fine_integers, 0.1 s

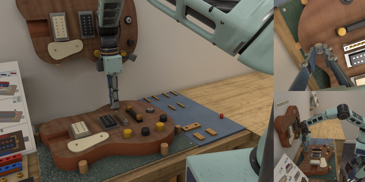R 565 281 78, 0 0 -100, -97 -23 0, 20. Base. Camera -209 281 412, 93 -11 -36, -13 -99 -5
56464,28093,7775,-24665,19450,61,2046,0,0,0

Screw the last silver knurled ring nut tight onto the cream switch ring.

56460,28078,7801,-23796,20510,-76,1174,-12,-11,0
